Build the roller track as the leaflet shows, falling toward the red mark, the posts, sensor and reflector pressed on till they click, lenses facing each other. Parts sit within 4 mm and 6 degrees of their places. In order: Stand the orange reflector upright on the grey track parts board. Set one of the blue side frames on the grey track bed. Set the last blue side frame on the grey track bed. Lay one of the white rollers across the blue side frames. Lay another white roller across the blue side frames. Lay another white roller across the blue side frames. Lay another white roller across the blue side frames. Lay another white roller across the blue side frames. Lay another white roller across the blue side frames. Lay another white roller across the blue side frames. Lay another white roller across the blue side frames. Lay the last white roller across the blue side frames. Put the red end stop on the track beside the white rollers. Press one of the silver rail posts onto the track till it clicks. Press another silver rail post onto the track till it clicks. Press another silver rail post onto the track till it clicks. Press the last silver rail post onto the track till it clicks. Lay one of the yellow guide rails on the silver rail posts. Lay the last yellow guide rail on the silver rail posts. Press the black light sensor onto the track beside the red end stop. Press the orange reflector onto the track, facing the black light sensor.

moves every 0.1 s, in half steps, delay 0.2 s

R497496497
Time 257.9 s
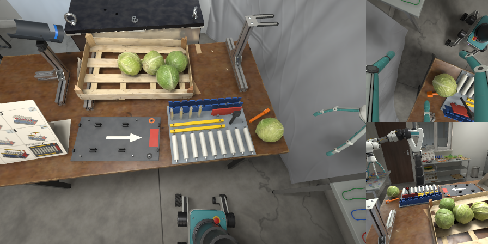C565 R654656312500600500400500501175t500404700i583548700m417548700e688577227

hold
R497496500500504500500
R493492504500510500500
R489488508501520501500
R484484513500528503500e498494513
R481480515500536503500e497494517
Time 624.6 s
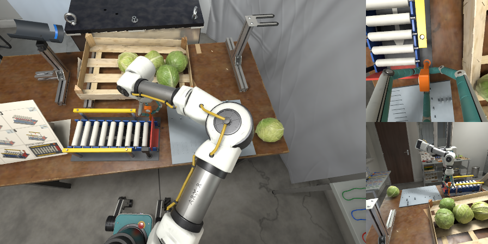C565 R463689349496600498554504584009t500485698i508504697m493503697e528589287

R499508499
R499514499
R499516499m521483489
R499516499
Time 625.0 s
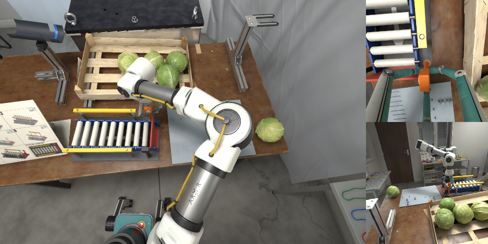C565 R463690349496600498553504584009t500485698i508504697m493503697e528589287

R497516497e496504504
R497514497e496506504
R499512496
Ri477476485m520483488
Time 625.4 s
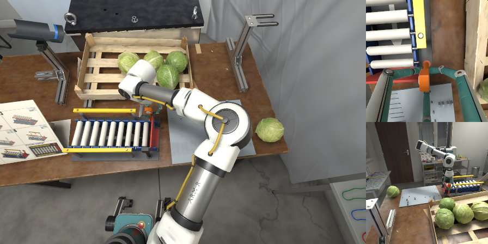C565 R463693349496600498553504584009t500485698i508504697m493503697e527591288

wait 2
R497500497
R497492497
R497490497
hold
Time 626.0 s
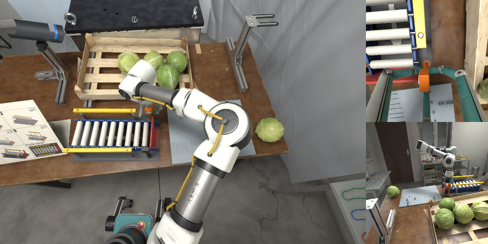C565 R463693349496600498554504584009t500484698i508504697m493503697e527590288

Rm519484489
hold
hold
Rt500513496i488488494m510491496
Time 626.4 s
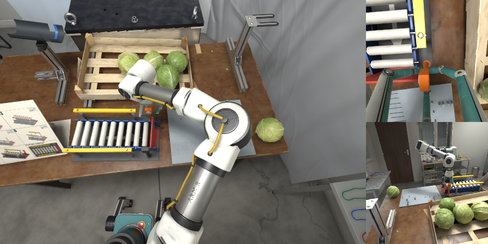C565 R463693349496600497553504584009t500484698i509504697m493503697e527590288

Rt500499500i500500501m501500500
Ri501500500m499500500
Rt500499499i501500499m499500499
Rt500499500i501500499m499500499
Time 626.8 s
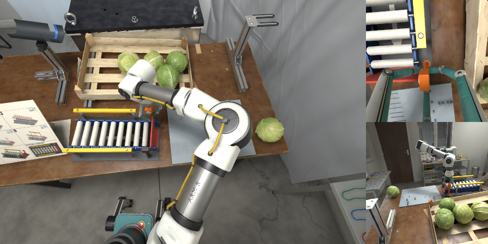C565 R463692349496600498553504584013t500482698i510505698m491504698e527590288

Rt500498500i502500499m498501499
Rt500491501i511506501m488507501
Rt500489501i513508502m486509502
Rt500493501
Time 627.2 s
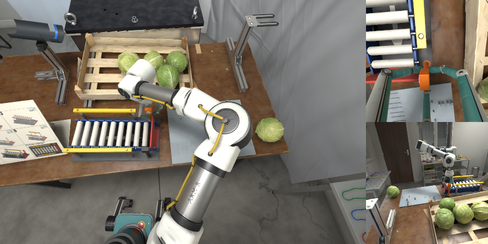C565 R463692349496600498553504584017t500480698i512506697m489505697e527590288

Ri505504501
hold
Rm499501500
R499486499t500497500i503502500m497502500
R499466499
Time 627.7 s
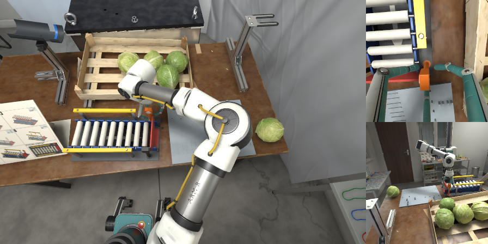C565 R463692349496600498553504584043t500471699i525514699m476513699e527590288

R499438499t500498500
R499410496e499464487
R497392497e499456482
R497380497e493450482
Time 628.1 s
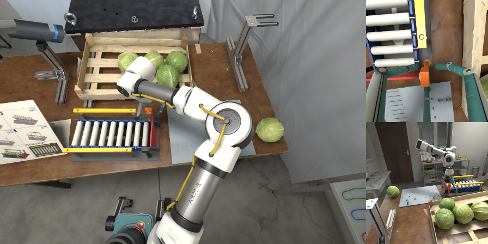C565 R463687349496600498553504584050t500468699i527516700m473515699e528588287

R497380497
R497380497
R497394497
R497414497
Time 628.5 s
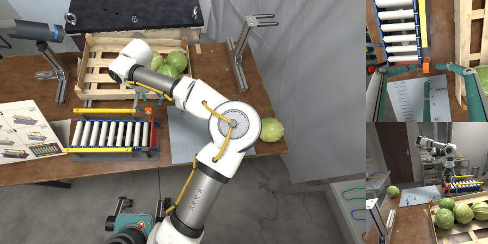C565 R463668349496600498554504584050t500468699i528516700m473515699e527580283

R497442497
R497468497
R499486499
R499494499
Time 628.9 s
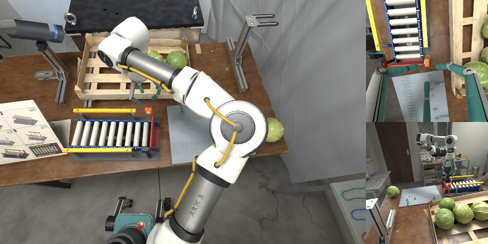C565 R463653349496600498553504584050t500468699i528516700m473515699e527575281

hold
hold
hold
hold
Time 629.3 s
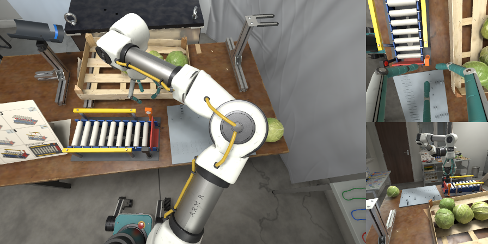C565 R463652349496600498553504584050t500468699i528516700m473515699e526574281

hold
hold
hold
hold
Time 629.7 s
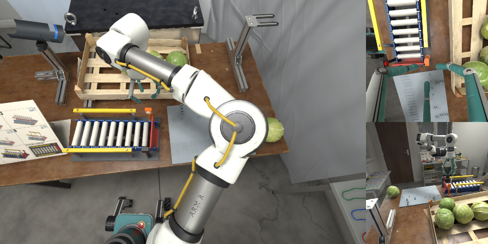C565 R463652349496600498553504584050t500468699i528516700m473515699e526574281

hold
hold
hold
hold
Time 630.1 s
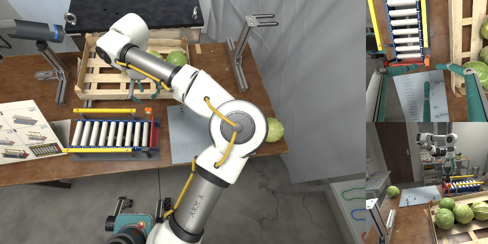C565 R463652349496600498553504584050t500468699i528516700m473515699e526574281

done
